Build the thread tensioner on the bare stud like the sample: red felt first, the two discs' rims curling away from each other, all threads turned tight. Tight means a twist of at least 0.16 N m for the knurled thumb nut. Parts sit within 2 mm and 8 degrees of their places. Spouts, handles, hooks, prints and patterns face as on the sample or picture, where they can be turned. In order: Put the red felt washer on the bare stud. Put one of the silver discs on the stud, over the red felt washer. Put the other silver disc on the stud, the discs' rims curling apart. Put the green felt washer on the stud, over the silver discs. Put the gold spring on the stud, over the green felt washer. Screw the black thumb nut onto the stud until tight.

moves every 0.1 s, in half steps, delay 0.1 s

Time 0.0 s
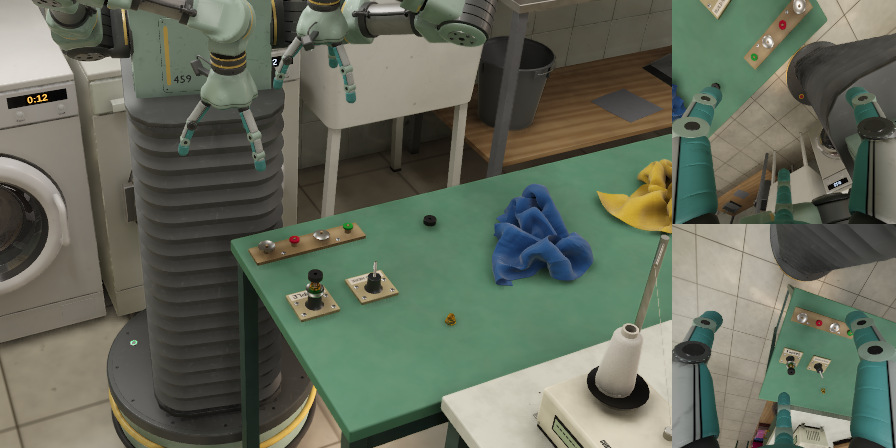C536 R464710603500600500597500523142t500418647i571541647m429541647e396633602 L503701650500600500403500477142t500582647i571459647m429459647e568665652

R497498503 L497498503
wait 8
Lt500499500i499500500m501500500
R490498502 L496502499t500491500i492505500m508505500
R482498505 L494508495500502500500t500488500i490506500m510506500
R464498511 L491520486500504500500t500489500i490506500m510506500
R446498516 L490530478499506499500t500492500i491505500m509505500
R425496521 L488544468499506499500t500494500i490506500m510506500
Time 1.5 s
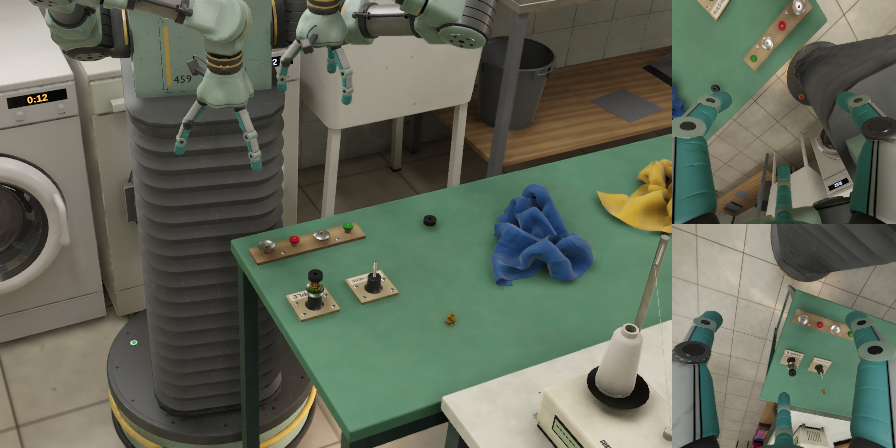C536 R461710605500600500597500523142t500418647i571541647m429541647e391633602 L502703649500600500402500478122t500569647i560465647m440465647e568667650

R409496527 L486554461500506500500t500495500i490506500m510506500
R397498532 L485562457500506500500t500495500i490505500m510505500
R389498535 L486566455500508500500t500493500i490506500m510506500
R385498537 L485566454499508499500t500492500i490506500m510506500
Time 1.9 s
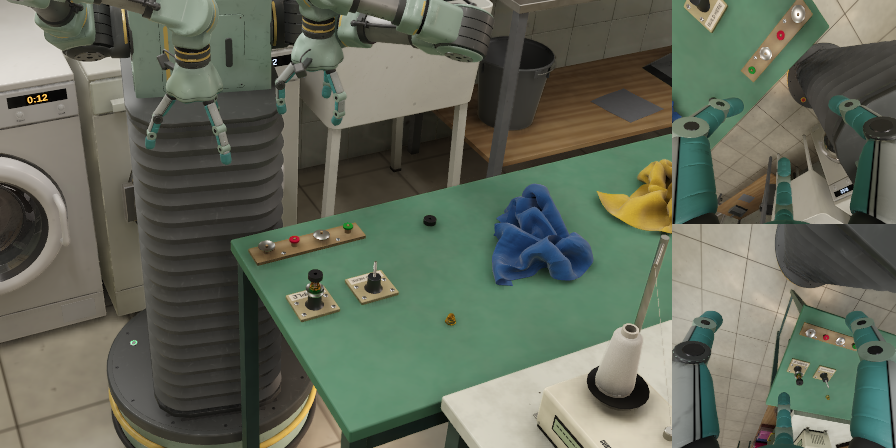C536 R444710609500600500597500523142t500418647i571541647m429541647e374632604 L500714641500600501402500482100t500562647i548472647m452472647e567675646

R383498535 L485566454499508499500t500492500i490506498m510506498
R386498535 L485566454497506500500t500491500i490506493m510506493
R391498532 L486568453499506501500t500491500i490506489m510506489
R404498530 L487568454499506501500t500492499i489506488m511506488
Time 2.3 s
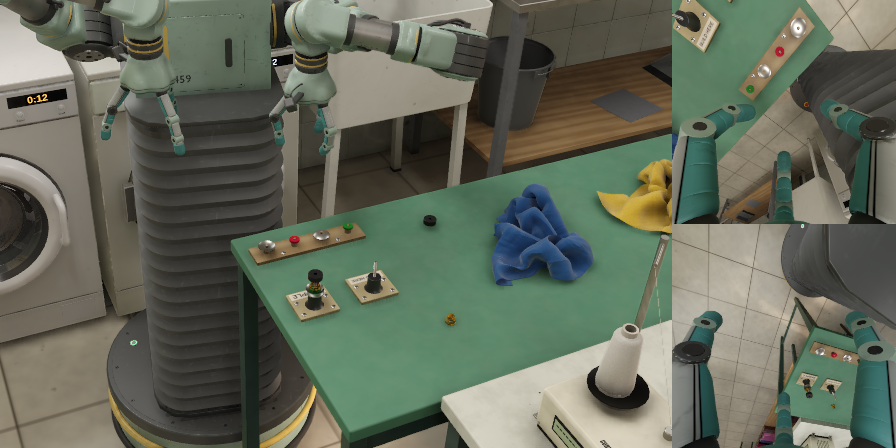C536 R423710615500600500597500523142t500418647i571541647m429541647e353634610 L498726632500600500401500487072t500551647i535480643m465480643e565683642

R417498528 L487568454500508500500t500489493i490506492m510506492
R436498521 L487566454499508499500t500488490i491505496m509505496
R454498515 L487568454499508499500t500488488i498501499m502501499
R475498510 L489568455497506500500t500488492i497502500m503502500
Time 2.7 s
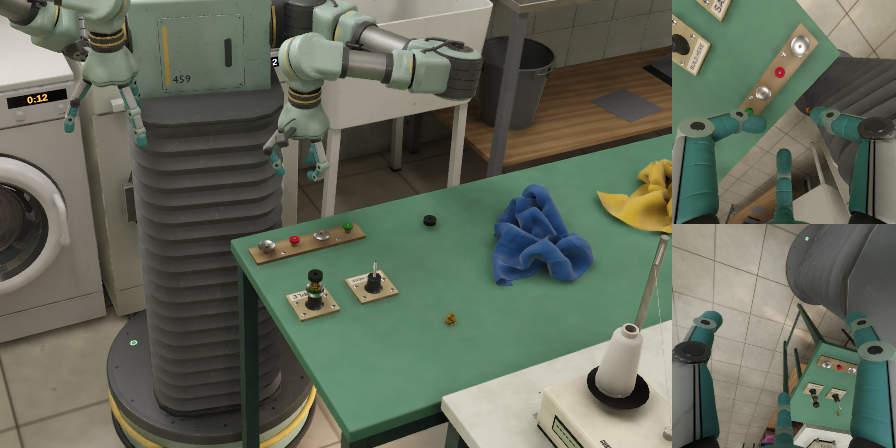C536 R409710620501600500597499523142t500418647i571541647m429541647e339638616 L495739623500600501400500492044t500537639i523487633m477487633e562690638

R489498506 L491572459499506501500t500491496i498501500m502501500
L491570468499506501500t500493499
L495566479500508500500t500503502i496502498m504502498
L497556489499508499500t500497498i487508492m513508492
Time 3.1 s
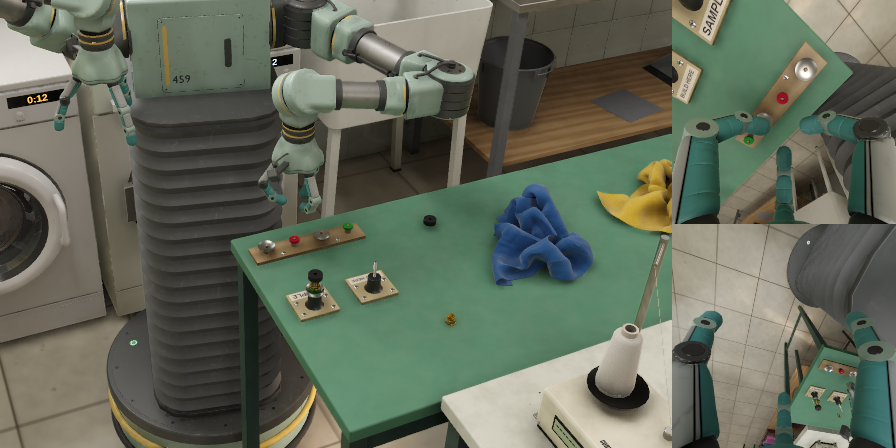C536 R407710621500600500597500523142t500418647i571541647m429541647e338639617 L494751616500600501400500495035t500526633i521488633m479488633e561696636

L497544495499508499500t500499499i500500501m499500500
L499530499t500496499i504498502m496498502
L500518500499504501500
L501510501i503498501
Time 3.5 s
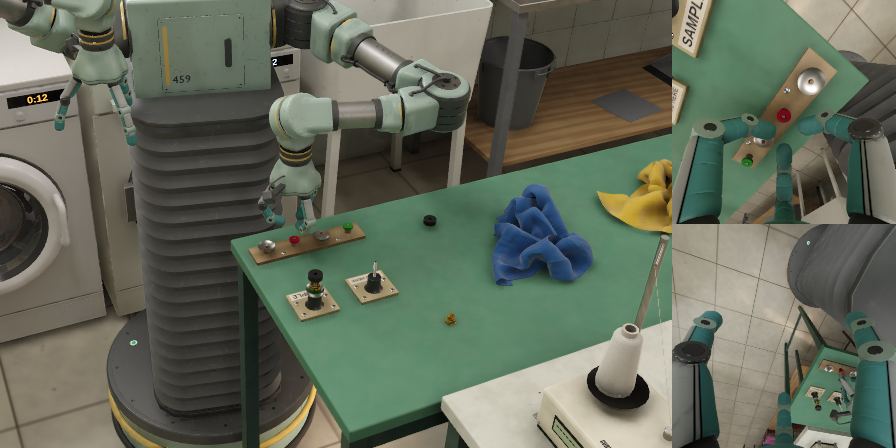C536 R407710621500600500597500523142t500418647i571541647m429541647e338639617 L493761614501600500400501500028t500525633i518490631m482490631e559701636

hold
hold
hold
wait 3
L500500503
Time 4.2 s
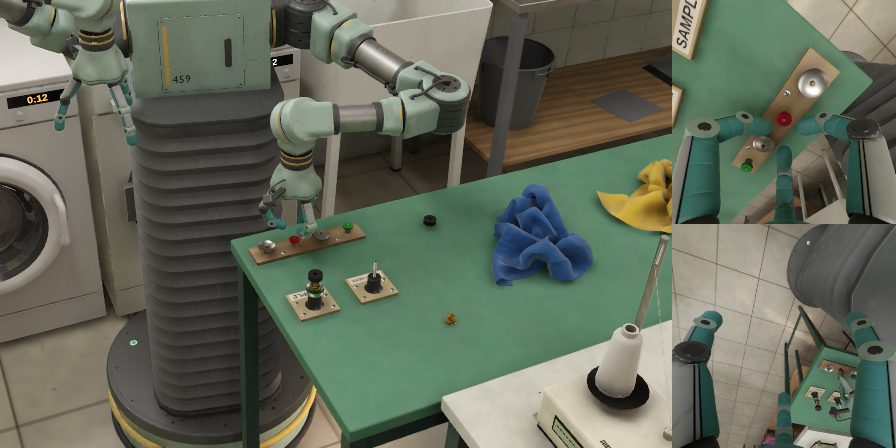C536 R407710621500600500597500523142t500418647i571541647m429541647e338639617 L493762614500600500400500501032t500524633i521488632m479488632e560702636

L500510503
L502522504
L502534504
L502536504
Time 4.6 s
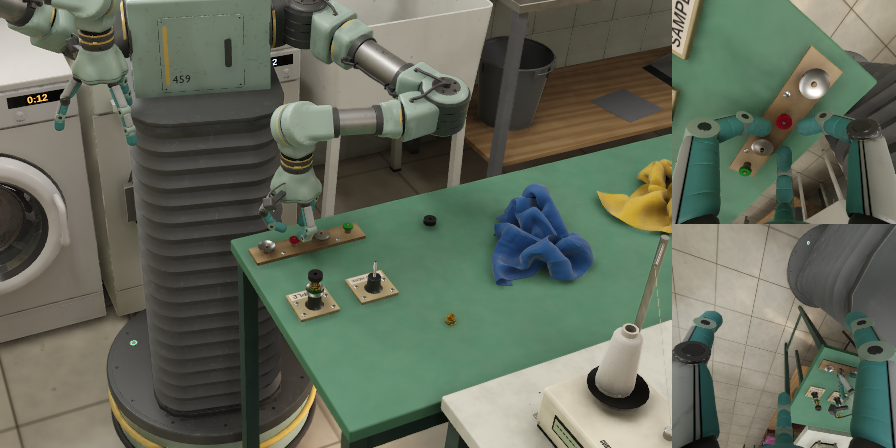C536 R407710621500600500597500523142t500418647i571541647m429541647e338639617 L493765615500600500400500501032t500524633i521488632m479488632e560703637

L500530503
L501518501t500494499i496502500m504502500
Li491505500m510505500
Lt500495500
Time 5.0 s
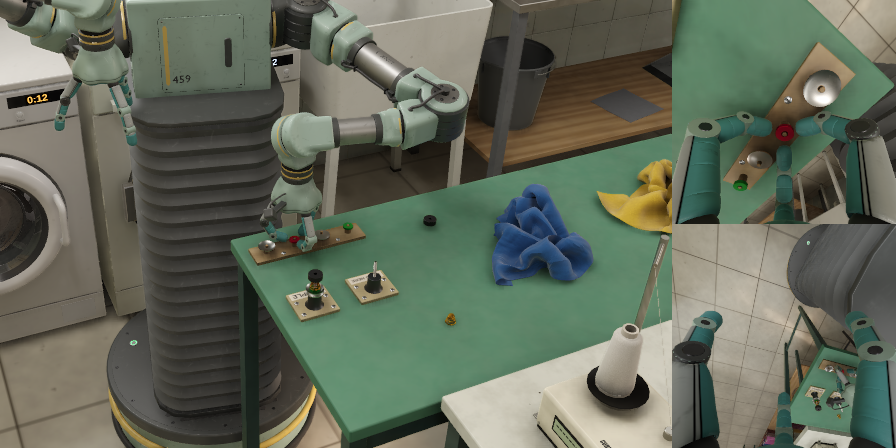C536 R407710621500600500597500523142t500418647i571541647m429541647e338639617 L494770615500600500400500501024t500520632i517490633m482490633e560707637

L499498501t500497500i496503500m504502500
Lt500502500
Lt500500499i497502498m502501498
Lt500498498i496503497m504503497
